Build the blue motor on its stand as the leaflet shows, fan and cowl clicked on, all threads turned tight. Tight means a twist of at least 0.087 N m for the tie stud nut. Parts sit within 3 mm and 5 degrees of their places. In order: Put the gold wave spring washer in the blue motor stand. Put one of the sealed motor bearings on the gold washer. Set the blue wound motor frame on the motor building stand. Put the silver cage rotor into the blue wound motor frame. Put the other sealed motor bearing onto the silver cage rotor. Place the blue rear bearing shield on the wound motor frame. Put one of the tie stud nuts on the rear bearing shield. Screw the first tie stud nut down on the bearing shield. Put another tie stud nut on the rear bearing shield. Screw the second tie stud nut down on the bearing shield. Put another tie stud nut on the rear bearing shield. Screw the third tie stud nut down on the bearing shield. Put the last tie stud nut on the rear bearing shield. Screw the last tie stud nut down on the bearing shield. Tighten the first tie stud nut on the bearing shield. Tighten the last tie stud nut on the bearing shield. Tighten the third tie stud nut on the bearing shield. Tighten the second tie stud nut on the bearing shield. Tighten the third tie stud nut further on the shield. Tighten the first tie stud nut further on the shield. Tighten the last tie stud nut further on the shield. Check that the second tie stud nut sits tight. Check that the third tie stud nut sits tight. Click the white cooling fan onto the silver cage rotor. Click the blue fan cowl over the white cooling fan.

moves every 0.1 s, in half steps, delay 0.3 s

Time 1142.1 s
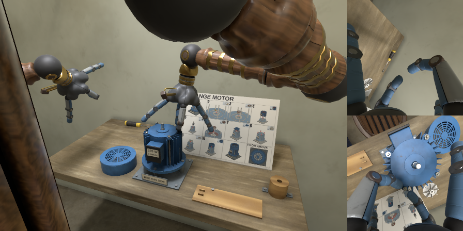C522 R498591443481598497500503600023t500479663i639500664m500521663r360500662e582527368 L396567486506557582411466530024t500522663i644500660m500478663r354500657e298545388

Ri502500499
Rt500505500m500495500
hold
Rt500505500m500495500
Rt500505500m500494500
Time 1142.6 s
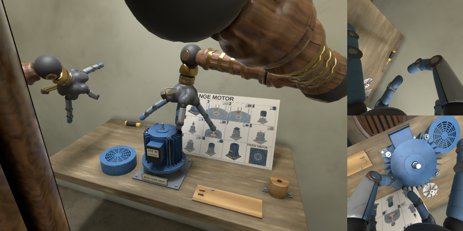C522 R498592443481598497500503600023t500479663i645500658m500521663r355500658e582527368 L396567486506557582411466530024t500522663i644500660m500478663r354500657e298545388

Rt500505500m500494500
Rt500505500m500494500
Rt500503498m500495497
Rt500510491i497500502m500482484r505500504
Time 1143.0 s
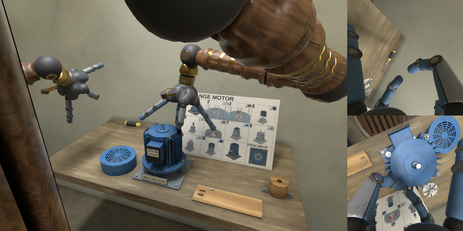C522 R498592443481598497500503600012t500485663i646500658m500516663r354500658e582527368 L396567486506557582411466530024t500522663i644500660m500478663r354500657e298545388

Rt500518483i494500506m500471470r507500506
Rt500522479i492500506m500466462r508500506
R499500497i492500506r508500506
R499500497500504500500t500522479i492500506m501464462r508500506
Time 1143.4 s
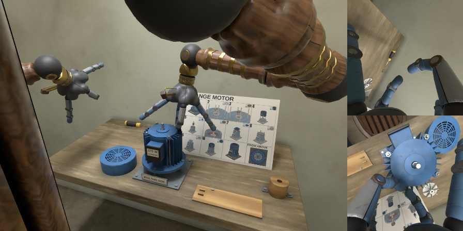C522 R498591443481598497500503600006t500488662i645500658m500514665r355500659e582527368 L396567486506557582411466530024t500522663i644500660m500478663r354500657e298545388

R499500497500506500500i492500505r508500505
R499500497498506499500i492500505r508500505
R499500497498506499500i492500505r508500505
R499500497500506500500i492500505r508500505
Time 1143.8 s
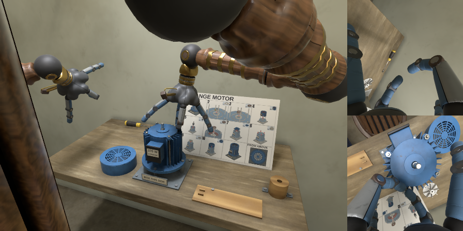C522 R498592443481598497501503600005t500489662i636500666m500513664r365500666e582527368 L396567486506557582411466530024t500522663i644500660m500478663r354500657e298545388

R499502497500506500500i492500505m499465462r509500505
R499502497498506499500i491500504r508500504
R499502497498506499500
R499502497500506500500i495500502r504500502
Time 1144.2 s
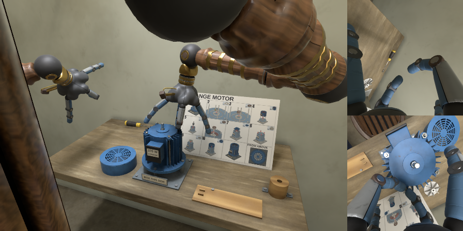C522 R498591443481598498505503600005t500489662i626500672m501513664r375500672e582527368 L396567486506557582411466530024t500522663i644500660m500478663r354500657e298545388

R499502497500506500500
R499502497500506500500
R499502497498506499500
R499502497498508499500
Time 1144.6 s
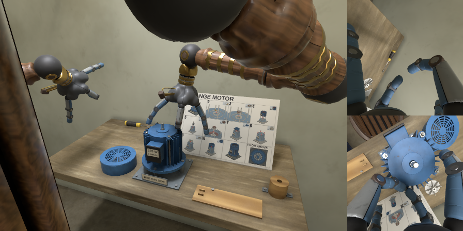C522 R498591443482598498509503600005t500489662i617500676m501513664r383500676e582528368 L396567486506557582411466530024t500522663i644500660m500478663r354500657e298545388

hold
R499504497500506500500
R499504497500508500500
hold
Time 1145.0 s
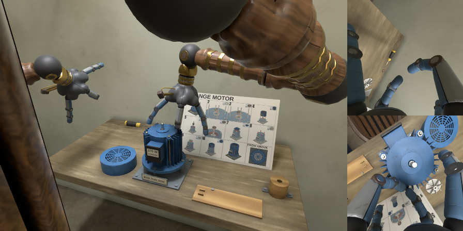C522 R498591443482598499513503599005t500489662i616500677m501513664r384500677e582528368 L396567486506557582411466530024t500522663i644500660m500478663r354500657e298545388

R499504497497506501500
R499504497497508501500
R499504497500506500500t500522480m497464461
R499504497500506500500
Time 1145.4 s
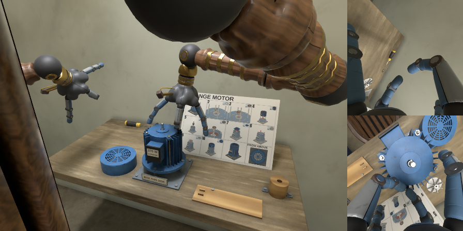C522 R498591443482598500517503599005t500489662i616500677m502513664r384500677e582529368 L396567486506557582411466530024t500522663i644500660m500478663r354500657e298545388

R499504497498506499500
R499504497498506499500
R499504497500506500500
R499504497500506500500
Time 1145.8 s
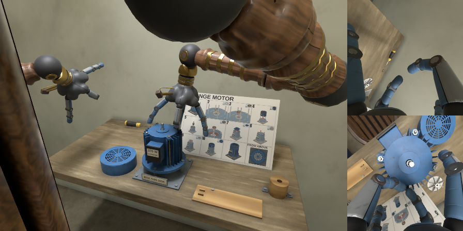C522 R498591443482598500521504598005t500489662i616500677m502513664r384500677e582529367 L396567486506557582411466530024t500522663i644500660m500478663r354500657e298545388

R499504497498506499500
R499504497498506499500e499496504
R499504497500506500500t501522480
Rt501522480
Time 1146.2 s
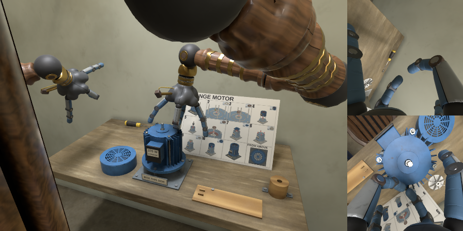C522 R498591443483599500525504597005t500489662i616500677m502513664r384500677e582529367 L396567486506557582411466530024t500522663i644500660m500478663r354500657e298545388

Rt501522480
Rt501522480
R501498498500500500500t501522479
Rt501522480
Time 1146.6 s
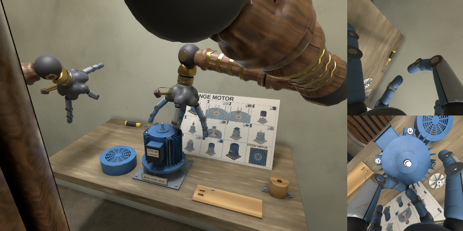C522 R498591443484599501529504596006t500488663i616500677m502513664r384500677e582529368 L396567486506557582411466530024t500522663i644500660m500478663r354500657e298545388

Rt501522479m497464460
Rt500523478m499467465
hold
hold
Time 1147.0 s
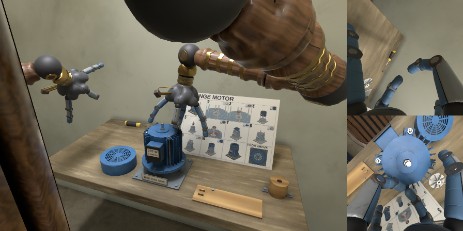C522 R498591443484599501529504596003t500488663i616500677m501511663r384500677e582529368 L396567486506557582411466530024t500522663i644500660m500478663r354500657e298545388

hold
hold
hold
Rt500516486m499476479
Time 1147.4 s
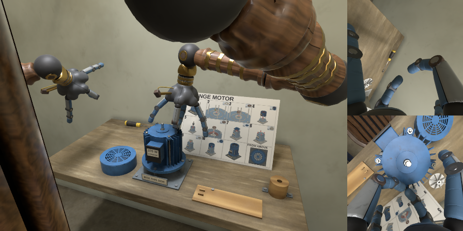C522 R498591443484599501529504596003t500488663i616500677m501511663r384500677e582529368 L396567486506557582411466530024t500522663i644500660m500478663r354500657e298545388

Rt500504497m500494496
Rt500499500m500501500
Rt500498500m500502500
Rt500497500m500503500
Rt500497500m500504500
R501500496t500494500i509500496m500507500r491500496
Rt500493500i519500490m500508500r483500491
